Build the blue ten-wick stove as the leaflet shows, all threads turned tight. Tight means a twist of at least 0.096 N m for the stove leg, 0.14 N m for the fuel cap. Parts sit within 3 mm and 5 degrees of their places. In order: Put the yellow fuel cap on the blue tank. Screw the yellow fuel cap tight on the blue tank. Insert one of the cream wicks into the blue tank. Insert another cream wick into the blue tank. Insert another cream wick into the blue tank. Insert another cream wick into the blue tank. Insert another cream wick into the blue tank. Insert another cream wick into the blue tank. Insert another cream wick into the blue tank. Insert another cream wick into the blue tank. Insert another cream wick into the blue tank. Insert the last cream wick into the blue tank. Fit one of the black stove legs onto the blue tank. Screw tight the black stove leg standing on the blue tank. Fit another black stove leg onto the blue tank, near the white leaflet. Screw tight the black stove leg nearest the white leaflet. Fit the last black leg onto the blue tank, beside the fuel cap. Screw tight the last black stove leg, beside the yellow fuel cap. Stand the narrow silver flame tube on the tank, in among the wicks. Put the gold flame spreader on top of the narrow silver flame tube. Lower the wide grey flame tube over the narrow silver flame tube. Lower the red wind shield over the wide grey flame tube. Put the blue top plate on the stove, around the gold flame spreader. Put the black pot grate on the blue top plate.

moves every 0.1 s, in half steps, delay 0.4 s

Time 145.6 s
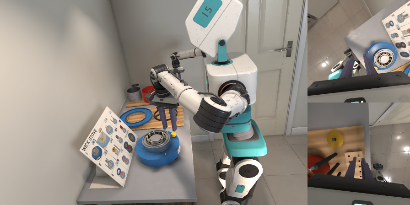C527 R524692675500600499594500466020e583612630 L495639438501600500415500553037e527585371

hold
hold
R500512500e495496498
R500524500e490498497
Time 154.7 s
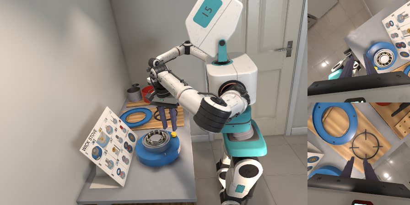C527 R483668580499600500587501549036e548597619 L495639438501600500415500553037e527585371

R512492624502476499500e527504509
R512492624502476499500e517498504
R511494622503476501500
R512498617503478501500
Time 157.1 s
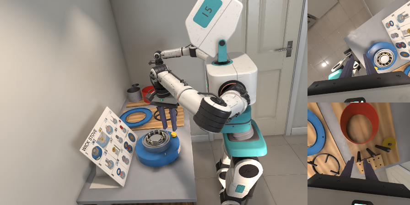C527 R490678652500600500557500582036e560606625 L495639438501600500415500553037e527585372

R500506500
hold
hold
hold
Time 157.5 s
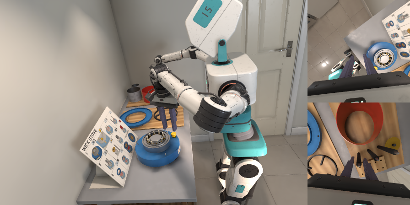C527 R490686652500600500556500583036e559609625 L495639438501600500415500553037e527585372

hold
L506502487
L514504469
L526508443
L538512424
L542516414
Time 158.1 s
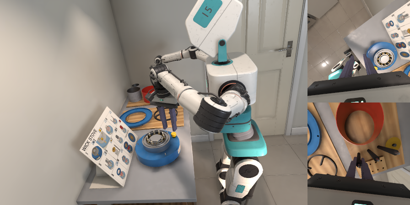C527 R490686652500600500556500583017e559609625 L495639438501600500415500553037e527585372

L541516416
L530512442
L515506471
L507504485
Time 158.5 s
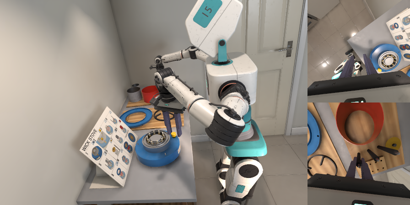C527 R490686652500600500556500583017e559609625 L500641427500600501415500553037e536595364

L506504487498502501500
L506504487
L507504485500500500500
L507504485e514512497
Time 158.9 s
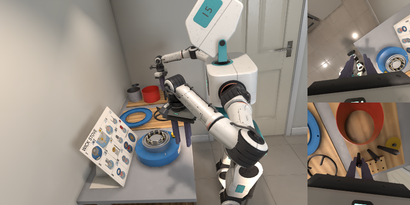C527 R490686652500600500556500583017e559609625 L507644414500600501415500553037e547609358

L508504486
L507504485
L506504483
L507502485
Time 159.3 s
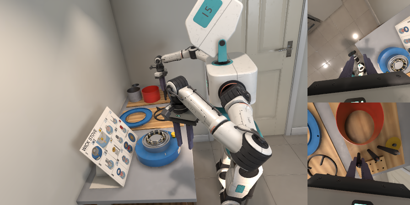C527 R490686652500600500556500583017e559609625 L508645411500600501416500554037e550612357

L510504481
L519516461
L528528445e588502495
L524528455
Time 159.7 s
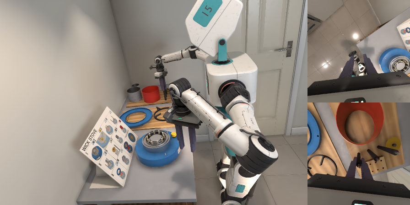C527 R490686652500600500556500583017e559609625 L510646408500600501416500554037e553613357

L512522474
L503514490498500501500
Le520464501
Le515462501
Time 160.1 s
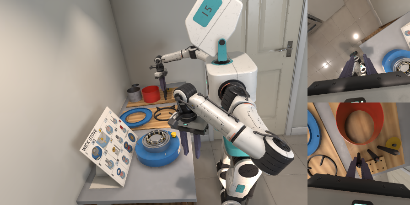C527 R490686652500600500556500583017e559609625 L514649400500600501416500554037e565615356

hold
R500498500
R500484500
R501464497
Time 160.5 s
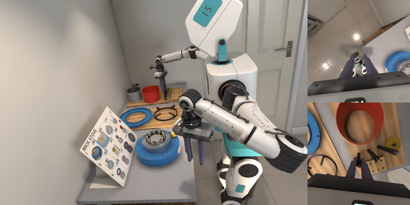C527 R490686652501600500556500583017e559609625 L515652396500600500416500554037e572615356

R504442477500492500500
R508430452498480501500
R512436429498470501500
R517450415500462500500
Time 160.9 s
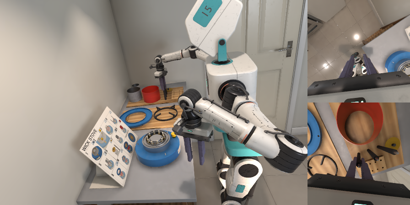C527 R490683652500600500556500583017e560608626 L515652397500600500416500554037e571615356

R521464407499460498500
R519470401497458499500
R518476399497458499500
R520482399499458498500
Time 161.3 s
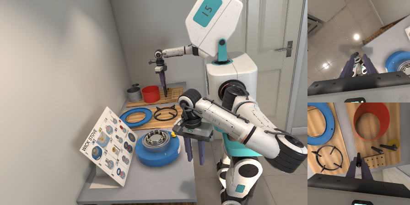C527 R492671640500600500542500591017e566605627 L516652396500600500416500554037e571615356

R521488396499458498500e502490499
R519492397497460499500e495488498
R519500401497468499500e490490497
R516508411497478499500
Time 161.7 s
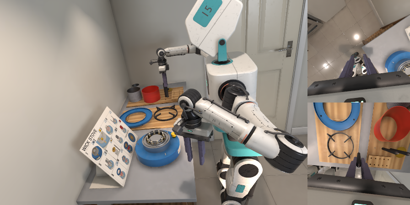C527 R497664617500600501507499600017e571604628 L515652397500600500416500554037e571615356

R511512438498488501500
R506516466
R503512486
hold
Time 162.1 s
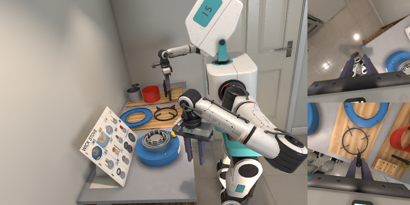C527 R501663598500600501485499599017e570602628 L516652396500600500416500554037e571615356

hold
hold
B500500505
B500500519
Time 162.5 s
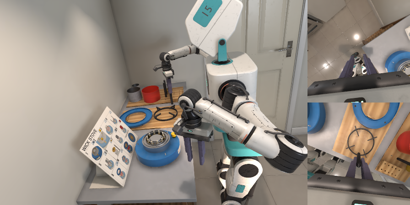C527 R503666591500600500482500598017e568602628 L515652397500600500416500554037e571615356

R499498498 B500500537
L501500497 B500500548
B500500546
B500500532
B500500514
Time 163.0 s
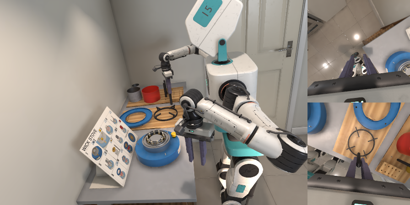C527 R499666588500600500478500598017e561602626 L519652394500600500414500551037e579615355

L499500503
R501500502
hold
hold
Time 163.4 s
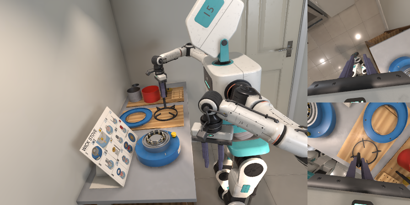C527 R488666577500600500467500594017e548602623 L531652386500600500409500540037e592615355

R499498498
R500488489500494500500
R499476475500488500500
R497466441500484500500
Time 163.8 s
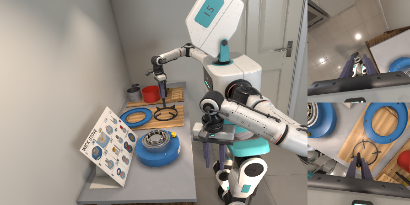C527 R488666577500600500467500594017e548602623 L531652387500600500408500540037e592615355

R494464410500480500500
R493468390500476500500
R492476381500476500500e423462441
R493480379500478500500e423462433
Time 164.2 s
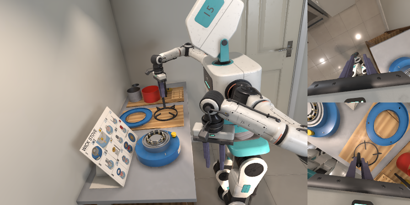C527 R488663573499600500461500592017e546601622 L531652387500600500408500540037e592615355

R493482379497478499500e428468427
R493484379497478499500e431474419
R491488379498478501500e435478411
R492492377498476501500e439484405
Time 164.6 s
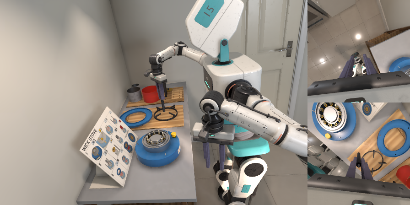C527 R487656549500600501446499584017e531594612 L531652387500600500408500540037e592615355

R492494377498476501500e446488401
R493498379498478501500e454492395
R493500379498478501500
R493504379499476503500
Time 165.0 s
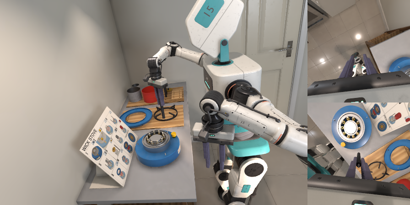C527 R485653519500600500431500572017e512587588 L531652387500600500408500540037e592615355

R491510379499476503500
R491520379500478500500
R491528384500478500500
R492542405499482503500e500524408
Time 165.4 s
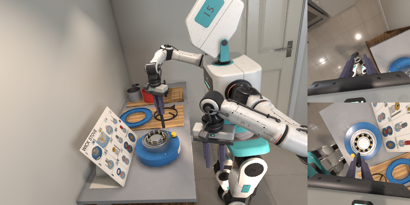C527 R484653495501600500421500561017e505586570 L531652387500600500408500540037e592615355

R493552430497488503500e501526435
R495548463
R496536489498498501500
R496518501
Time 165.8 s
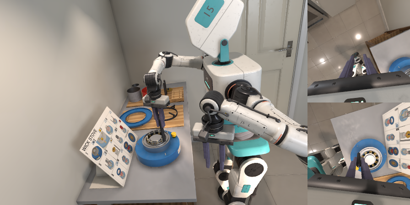C527 R483658469501600501411501546017e502590544 L531652386500600500408500540037e592615355

hold
R498500501
R500500500
hold
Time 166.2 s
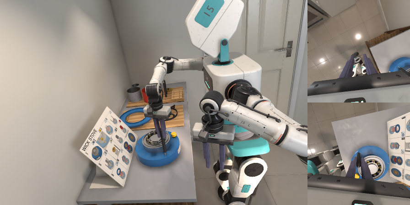C527 R482667462500600500410500543017e502596535 L531652387500600500408500540037e592615355

hold
hold
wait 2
R500510500
R500520500
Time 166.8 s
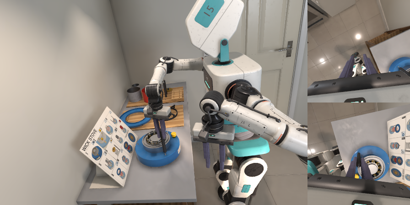C527 R482667462500600500410500543017e502596535 L531652387500600500408500540037e592615355

R500524500
R500520500
R500514500
R500506500
hold
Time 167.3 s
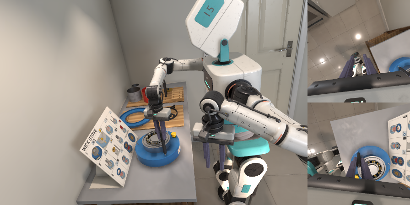C527 R482670462500600499410500543017e502597535 L531652387500600500408500540037e592615355

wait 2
R500502500500534500500
R500502500500570500500
R500502500500594500500
R500502500500606500500
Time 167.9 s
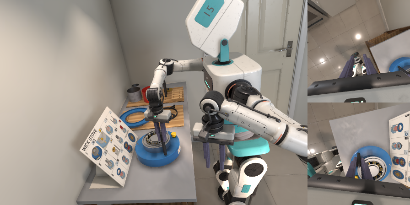C527 R482673462500600500410500543017e501598535 L531652387500600500408500540037e592615355

R500502500500612500500e504484494
R500502500500614500500
R500502500500616500500
R500502500500616500500
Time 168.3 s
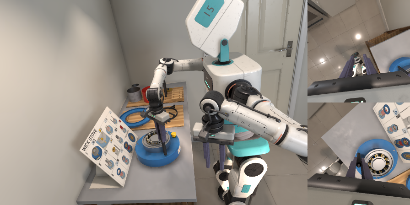C527 R482673463500600500445500584017e502597535 L531652387500600500408500540037e592615355

R500502500500616500500e507480495
R500502500500614500500
R500502500500614500500
R500502500498616501500
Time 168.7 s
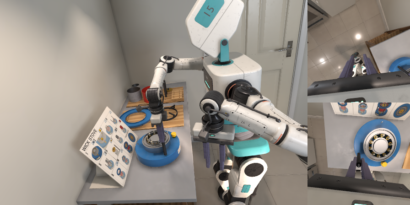C527 R482673463500600500538500592017e503593534 L531652387500600500408500540037e592615355

R500502500498616501500e509478495
R500502500500614500500
R502502499498614501500
R502502499498616501500
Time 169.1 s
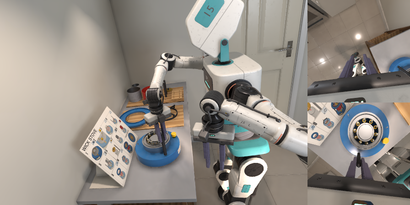C527 R482673463500600500591500541017e504590533 L531652387500600500408500540037e592615355

R502502499500616500500
R502502499500614500500e516472485
R502502499500614500500
R502502499501614502500e506490493
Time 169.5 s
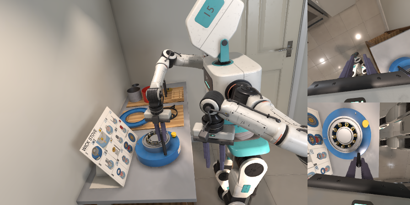C527 R482673463500600500590500457017e506586531 L531652387500600500408500540037e592615355

R502502499501614502500e500502500
R502502499500616500500e502498499
R501502497500616500500e499502498
R501502497500614500500e498504501
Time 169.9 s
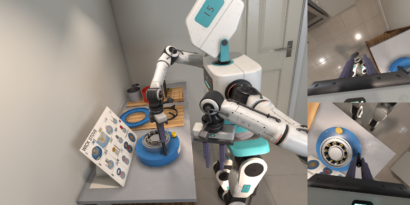C527 R482673463500600500515500401017e509581529 L531652387500600500408500540037e592615355

R499502498500614500500e498504501
R499502498500610500510
R500502500500584500507
R500502500500552500500e501498497
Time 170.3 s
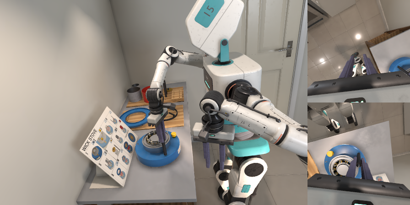C527 R482673463500600500435500424017e509581529 L531652387500600500408500540037e592615355

R502502499500526500500
hold
hold
hold
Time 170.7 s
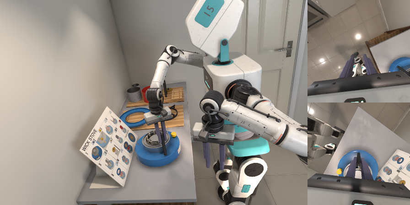C527 R482673463500600500403500478017e509580528 L531652387500600500408500540037e592615355

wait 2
R498500501500466500500
R498500501500430500500
R500500500500406500500
R500500500500392500500
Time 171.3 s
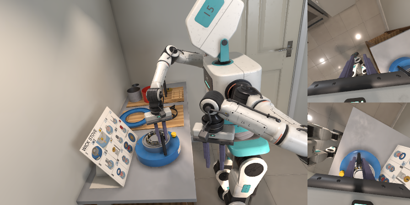C527 R482673462500600500402500481024e509580528 L531652387500600500408500540037e592615355

R500502500500384500500
R498500501500384500500
R498500501501384502500
R500500500501384502500
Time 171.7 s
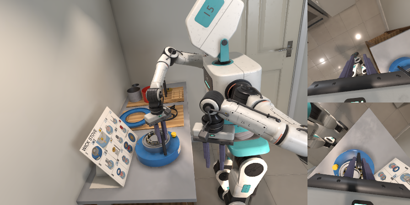C527 R482673462500600500419500441024e508583529 L531652387500600500408500540037e592615355

R500500500500384500500
R501500502500384500500
R500500500500384500500
R500502500500384500500
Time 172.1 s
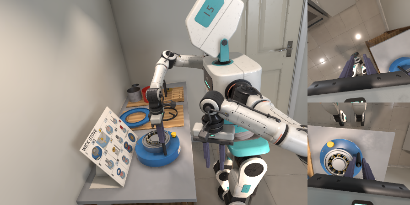C527 R482673463500600500493500400024e505588532 L531652387500600500408500540037e592615355

R500502500500384500500
R501500502502384499500
R500500500500384500500
R500500500500384500500
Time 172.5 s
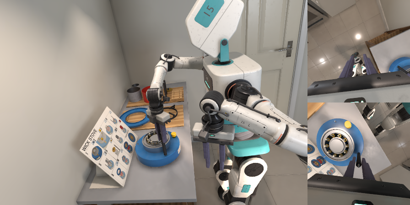C527 R482673463500600500572500431024e503592534 L531652387500600500408500540037e592615355

R500500500500384500500
R500500500500384500500
R500500500502384499500
R500500500502384499500
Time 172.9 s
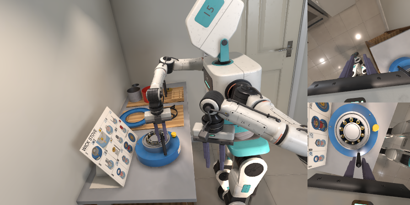C527 R482673463500600500599500511024e502596535 L531652387500600500408500540037e592615355

R502500499500384500500e499502498
R500500500500384500500
R500500500500384500500
R500500500500384500500
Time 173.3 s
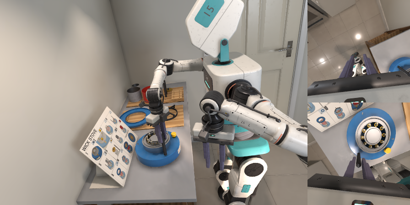C527 R482673463500600500555500583024e501599535 L531652387500600500408500540037e592615355

R500500500500384500500
R500502500500390500484
R500500500500416500500
R500500500500446500500
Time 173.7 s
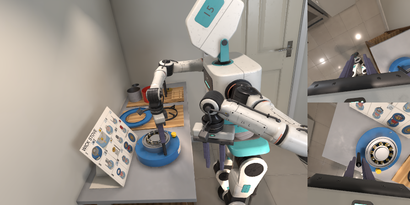C527 R482673463500600500471500596024e501600535 L531652387500600500408500540037e592615355

R500500500501474502500
hold
hold
hold
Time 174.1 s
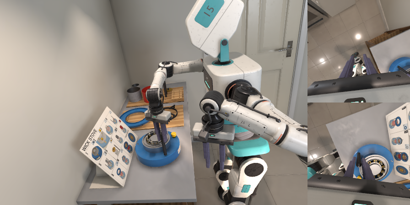C527 R482673463500600500413500549024e500603536 L531652387500600500408500540037e592615355

R500500500500500500500
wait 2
R500500500500534500500
R500500500500570500500
R500500500500594500500
R500500500500606500500
